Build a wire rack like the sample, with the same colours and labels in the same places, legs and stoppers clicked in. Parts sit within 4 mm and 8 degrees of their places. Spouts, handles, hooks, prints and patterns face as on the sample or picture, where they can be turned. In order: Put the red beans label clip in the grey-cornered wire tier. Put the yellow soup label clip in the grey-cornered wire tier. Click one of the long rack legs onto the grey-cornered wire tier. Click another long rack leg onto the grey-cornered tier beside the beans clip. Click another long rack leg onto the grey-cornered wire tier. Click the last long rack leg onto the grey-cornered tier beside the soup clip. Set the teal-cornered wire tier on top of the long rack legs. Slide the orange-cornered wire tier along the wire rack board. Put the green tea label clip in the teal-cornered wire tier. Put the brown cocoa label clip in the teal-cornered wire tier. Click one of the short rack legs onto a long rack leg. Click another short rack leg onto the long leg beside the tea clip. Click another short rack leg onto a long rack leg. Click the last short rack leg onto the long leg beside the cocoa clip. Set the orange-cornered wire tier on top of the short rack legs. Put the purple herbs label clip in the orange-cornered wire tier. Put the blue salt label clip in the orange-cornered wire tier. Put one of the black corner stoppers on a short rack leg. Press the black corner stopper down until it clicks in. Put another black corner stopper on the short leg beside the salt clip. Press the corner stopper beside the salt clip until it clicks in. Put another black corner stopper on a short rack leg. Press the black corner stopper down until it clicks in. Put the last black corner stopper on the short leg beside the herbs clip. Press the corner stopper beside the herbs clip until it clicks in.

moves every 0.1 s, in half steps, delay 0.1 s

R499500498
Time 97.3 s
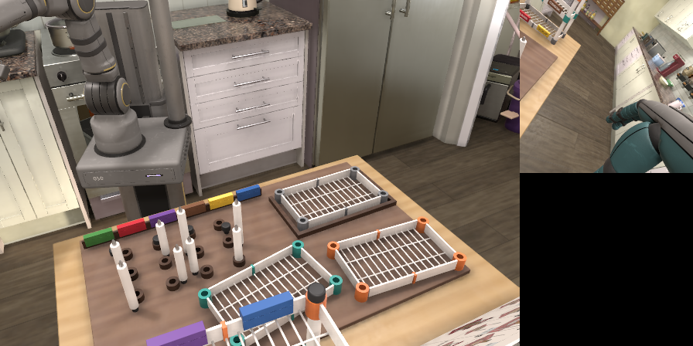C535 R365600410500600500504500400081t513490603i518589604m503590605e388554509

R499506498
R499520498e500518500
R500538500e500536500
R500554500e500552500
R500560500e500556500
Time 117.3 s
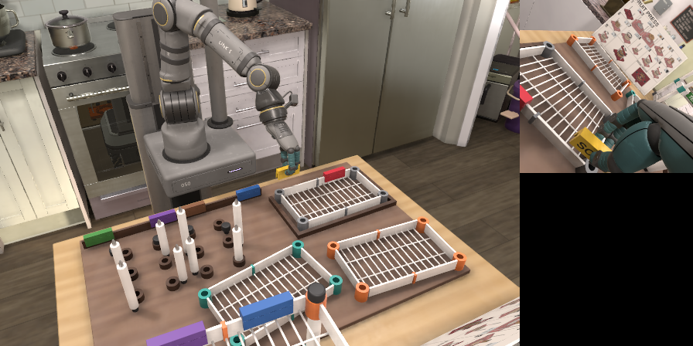C535 R515643458499600500541500409007t512529604i521548606m505549605e444567525

R518530503
hold
hold
hold
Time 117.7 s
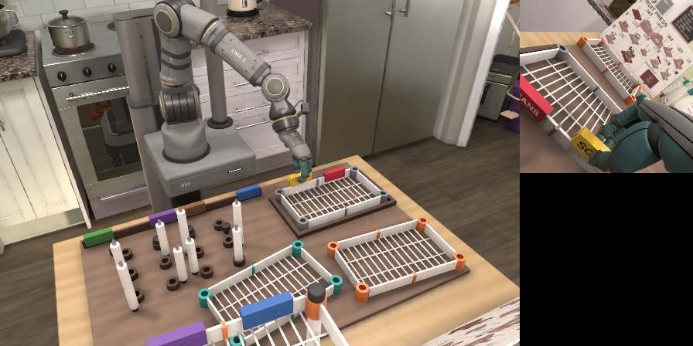C535 R520649459500600500541500409007t512528605i520548606m505549605e446568518

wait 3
R496498498
hold
hold
R497500499
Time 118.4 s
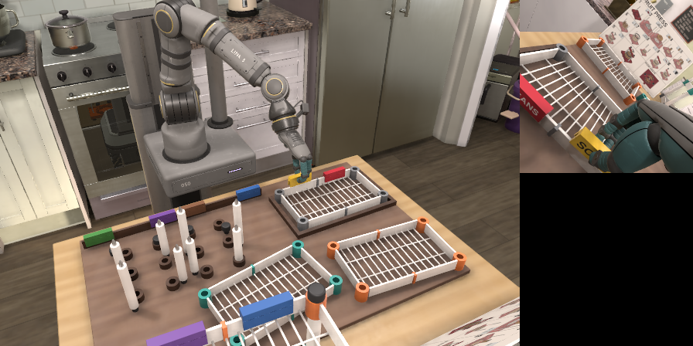C535 R520649459500600500541500409007t512528605i520548606m505549605e446568519

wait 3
R499500498502502499500
R500502500502508496500
R500506500502510496500
R500510500
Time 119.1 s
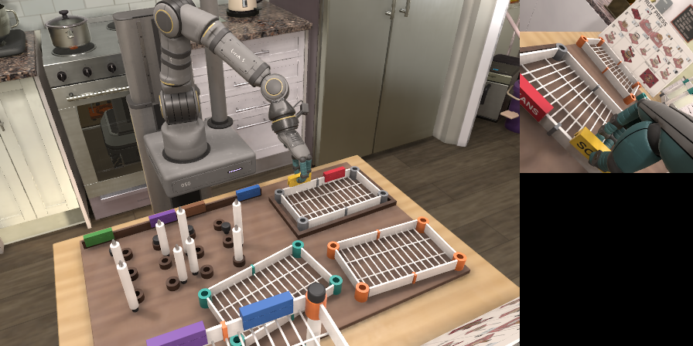C535 R520649459501600500539500408007t512528605i520548606m505549605e446568519

R500514500
R499514498
R499516498
R499516498
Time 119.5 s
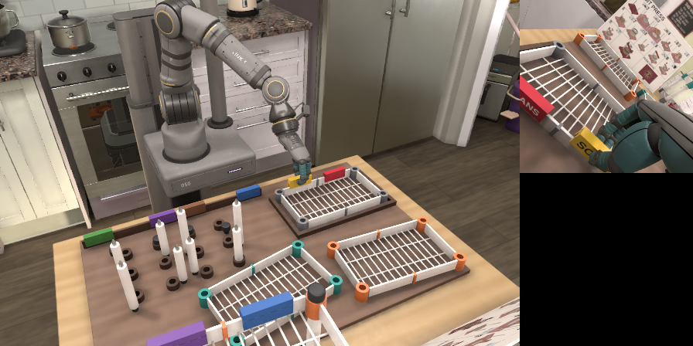C535 R520652459502600501537500407007t512528605i520548606m505549605e447568517

R499516498
R499516498
R499514498
R499514498
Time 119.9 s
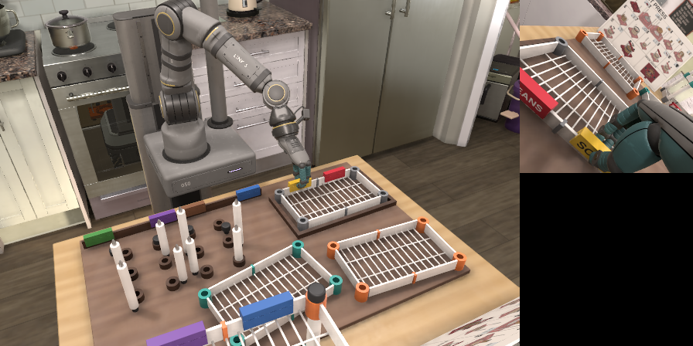C535 R520654459501600501537500407007t512528605i520548606m505549605e447569516

R499514498
hold
R499498498
R499498498
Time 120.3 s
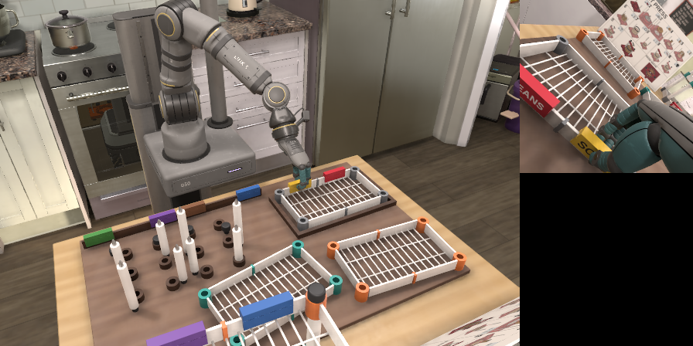C535 R520655459502600500537500407007t512528605i520547606m505548605e448569516

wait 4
R499500498t501507498i499496498m500497499
Rt500501500i500499500m500499500
R497498499t500499500i500501500m500501500
R497494499t500499500i500502500m500502500
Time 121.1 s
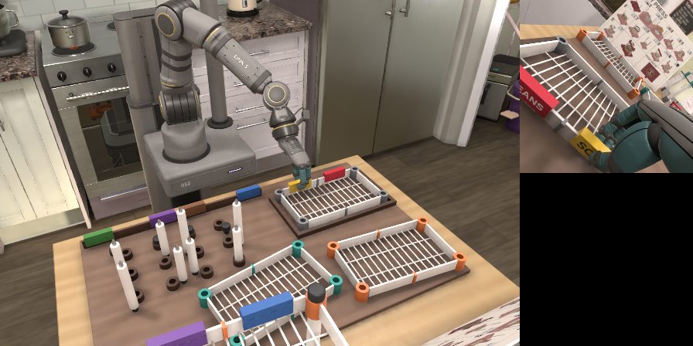C535 R520654459502600501537500407009t512527605i520548606m505549606e447569516

R497480499t500498500i500502500m500503500
R498460497t500497500i500503500m500503500
R489436486t501492500i500509500m500508500
R476418470t501488500i500514500m500513500
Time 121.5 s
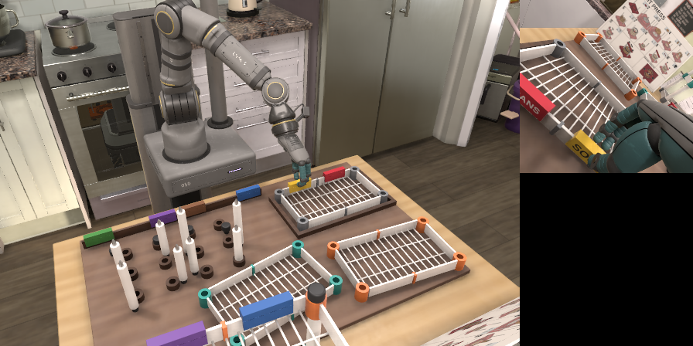C535 R520651459501600501537500407015t512524605i520551606m505552606e447568518

R457412447t501491500
R440412427i500507499
R427418411
R420424404
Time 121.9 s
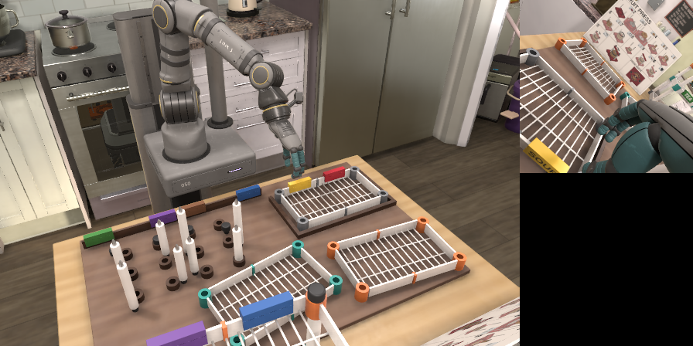C535 R511635449502600501536500407037t513515605i520564605m505565606e444567524

R417430399498500501500
R416436397
R415444395
R412452395499498503500
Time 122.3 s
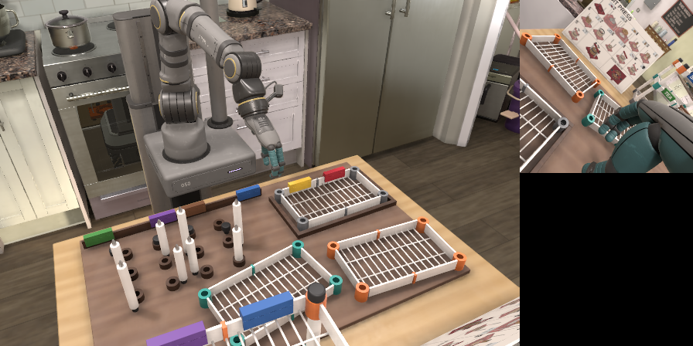C535 R500626434501600500537500407038t513514605i520564605m505565606e443567522

R416472397
R420494404
R439518425
R459532450
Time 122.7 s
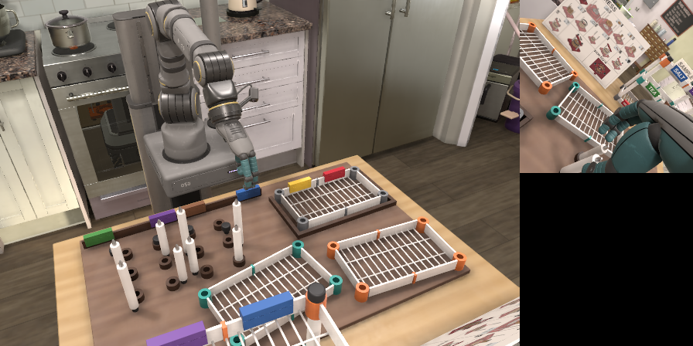C535 R486622417500600501537500407038t513514605i520565605m505565606e441569511

R480530475
hold
hold
hold
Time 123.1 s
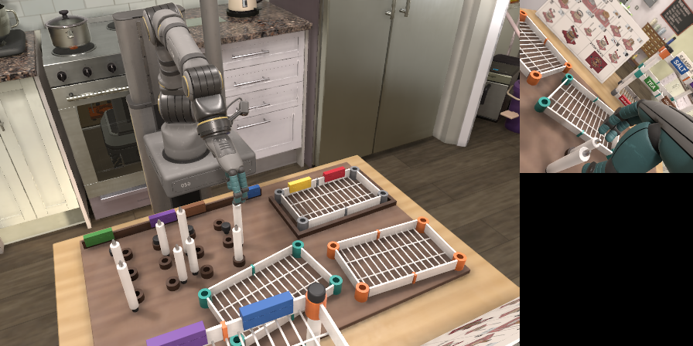C535 R483626414500600500537500407038t513514605i520565605m505565606e440570508

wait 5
R500500500
hold
hold
R502512499t500507499i500496500m500494499
R502524499498500501500
R503540498t500506500i500496500m500495500
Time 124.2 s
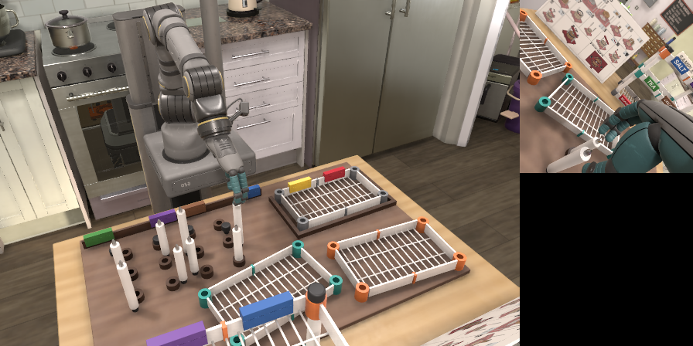C535 R484626414500600500537500407036t513515605i520564605m505564605e440570508

R502548499t500504500i500496500m500496500
R502548499t500503500i500496500m500496500
R500540500t500504500i500496500m500495500
R499526498t500504500i500496500m500495500
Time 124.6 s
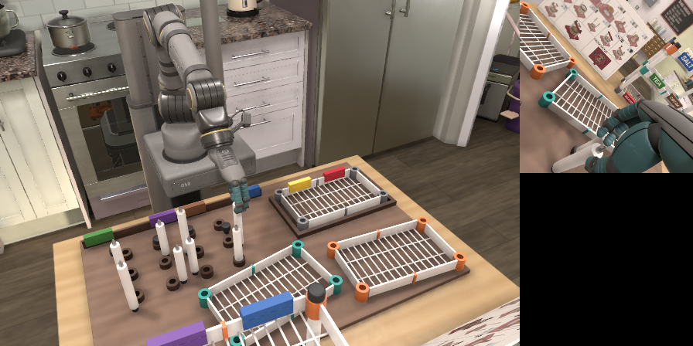C535 R484634414500600500537500407022t513522604i520558605m505557605e441571507

R499514498i500496500m500496500
R499508498t500504500i500496500m500495500
Rt499504500i500496500m500495500
Rt499504500i500496500m500495500
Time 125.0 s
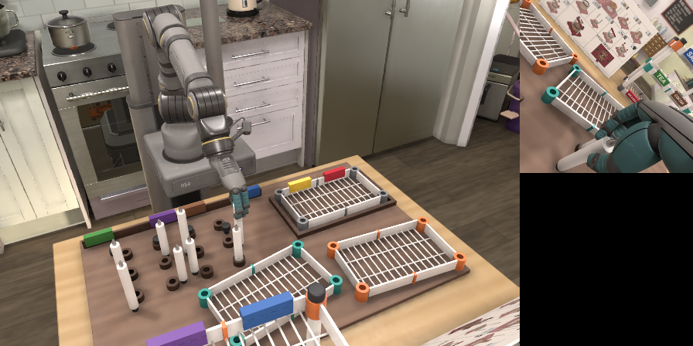C535 R484637413500600499537500407013t513526605i520553605m505551605e441571506

Rt500499500i500495500m500501500
Rt500502499i500499500m500499499
Rt501508497i500499499m500497498
Rt501513496i499497498m500494498
